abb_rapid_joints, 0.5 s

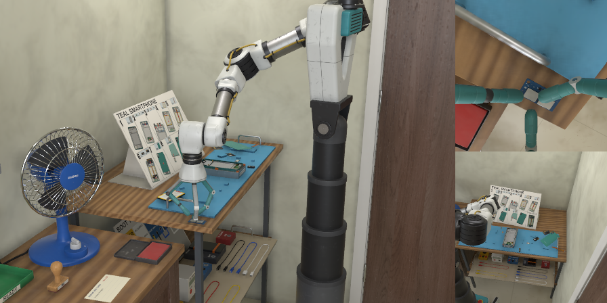R joints 66 -9 -119 86 65 -66 -82, 361 217 -2, 0 0 -100, -99 -14 0, 20, tips 0 -17 167, 14 8 167, -14 8 168. Torso joints 547. Base. Camera -507 1681 809, 43 -84 -32, -89 -46 1
MoveAbsJ [65.6,-8.8,-118.7,86.0,65.4,-65.7,-81.7], vmax, fine, tool0;
g_MoveTo 19.9;
Set_thumb [0.0,-16.8,167.3];
Set_index [13.8,8.1,167.1];
Set_middle [-14.1,8.1,167.6];
Set_torso [547.2];
Set_base [0.0,0.0,0.0];

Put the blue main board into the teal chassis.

MoveAbsJ [64.6,-9.1,-119.6,84.3,64.9,-64.7,-82.2], vmax, fine, tool0;
Set_thumb [0.0,-16.0,167.2];
Set_index [13.8,8.2,167.1];
Set_middle [-14.5,8.7,167.5];
Set_base [0.0,-0.1,0.0];
